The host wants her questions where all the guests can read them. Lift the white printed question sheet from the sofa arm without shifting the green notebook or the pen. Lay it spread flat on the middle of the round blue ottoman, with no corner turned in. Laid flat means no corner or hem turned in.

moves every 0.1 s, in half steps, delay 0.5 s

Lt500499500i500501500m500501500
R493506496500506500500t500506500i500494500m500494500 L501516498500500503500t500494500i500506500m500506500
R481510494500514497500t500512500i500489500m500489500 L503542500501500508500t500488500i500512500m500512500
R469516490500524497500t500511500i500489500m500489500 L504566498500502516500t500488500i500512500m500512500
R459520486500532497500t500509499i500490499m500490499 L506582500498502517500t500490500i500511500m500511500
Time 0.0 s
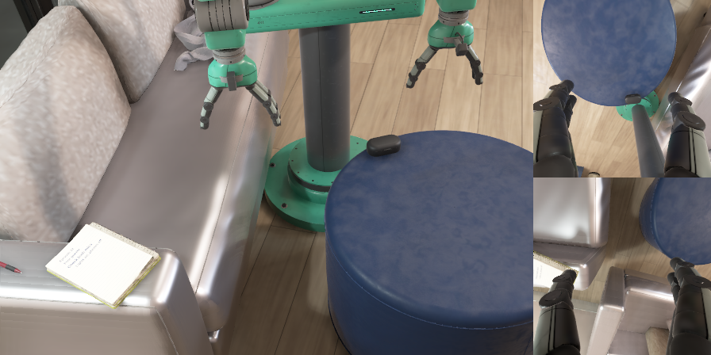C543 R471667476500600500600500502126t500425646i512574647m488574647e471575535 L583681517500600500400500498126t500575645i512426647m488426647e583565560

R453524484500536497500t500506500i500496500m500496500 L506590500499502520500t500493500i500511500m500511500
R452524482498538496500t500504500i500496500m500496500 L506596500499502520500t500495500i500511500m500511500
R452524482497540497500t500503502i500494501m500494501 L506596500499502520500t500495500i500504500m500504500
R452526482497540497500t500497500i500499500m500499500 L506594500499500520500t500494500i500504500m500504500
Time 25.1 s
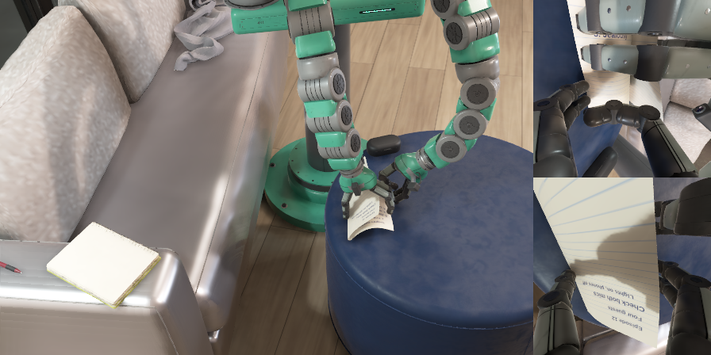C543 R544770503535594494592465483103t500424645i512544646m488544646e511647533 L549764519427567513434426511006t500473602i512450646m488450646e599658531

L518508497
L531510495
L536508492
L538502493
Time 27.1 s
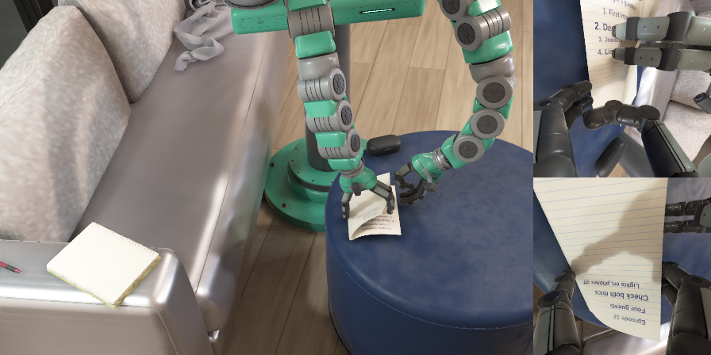C543 R544770503535594494592465483103t500424645i512544646m488544646e511648533 L555763517427567513434426511006t500474599i512451646m488451646e604658531

L494524500t500499502
L500516500
Lt500501498
Li500498500
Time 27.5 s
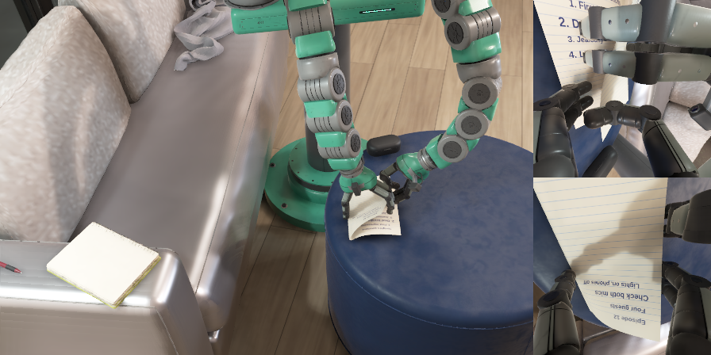C543 R544770503535594494592465483103t500424645i512544646m488544646e511647533 L549765518427567513434426511006t500474600i512451646m488451646e598659531

hold
hold
R497500500500500506500
R492500501502500510500
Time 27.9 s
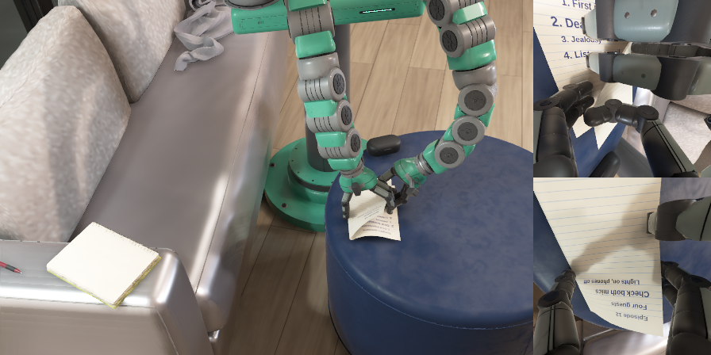C543 R544770503535594494592465483103t500424645i512544646m488544646e511648533 L548768518427567513434426511004t500474600i512453646m488453646e597662530

R489500501502500513500 Lm500498500
R487500502504500514500 Lt500499501
R486498504503500515500
R485498505503500515500 Lt500499502m500497501
R482498506503500515500 Lt500499502
R478496507503500518500 Lt500500501
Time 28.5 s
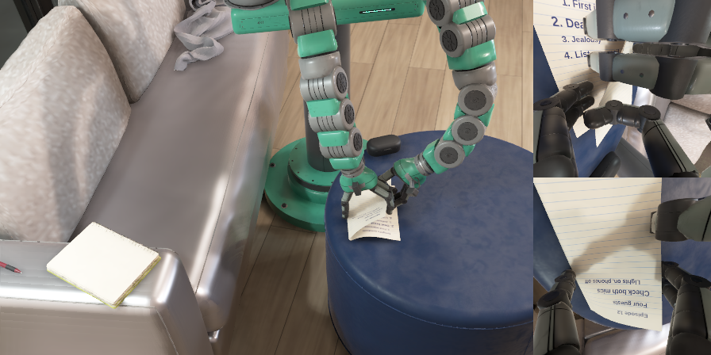C543 R543770503531595495594469483103t500424645i512544646m488544646e512646532 L548768518427567513434426511004t500474600i512453646m488453646e597662530

R471494509504500520500 Lt500501498
R464492511504500520500
R456490515504500517500 Lm500498500
R454488516504500511500
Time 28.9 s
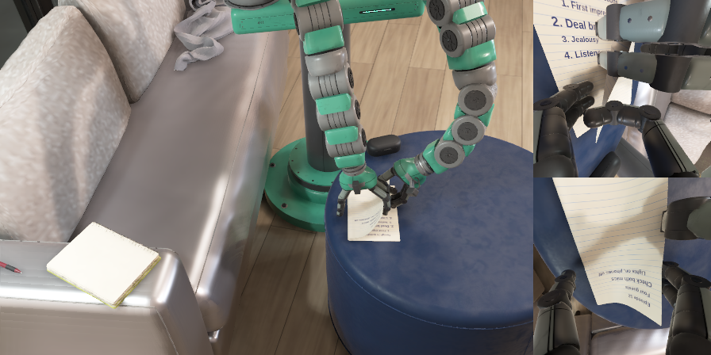C543 R539769504519598496597481483103t500424645i512544646m488544646e516643531 L549768518427567513434426511003t500473602i512453646m488453647e597662530

R471490509502500507500
hold
R500498500 Lt500500501
hold
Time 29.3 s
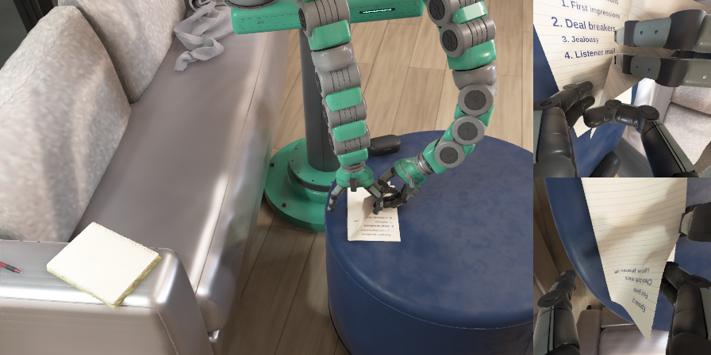C543 R532768506506600499598494482103t500424645i512544646m488544646e518640531 L549768518427567513434426511004t500474600i512453646m488453647e597662530

Lt500499501
R491498508 Lt500499502
R473494519
R457496526
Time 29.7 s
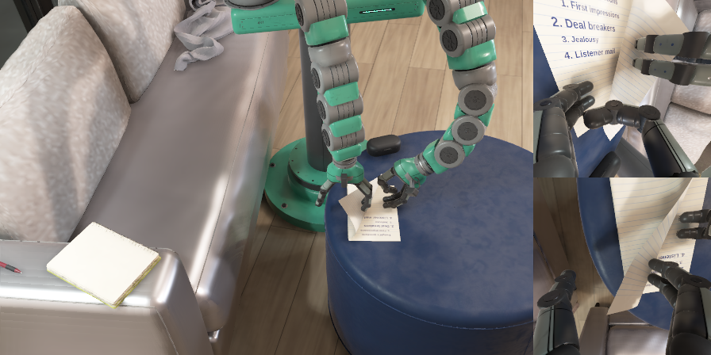C543 R528766508503600499598497482103t500424645i512544646m488544646e516638531 L549768518427567513434426511004t500474600i512453646m488453647e597662530

R445502527 Lt500501498
R442508521 Lt500501497
R442514519
R446520514
R451524511
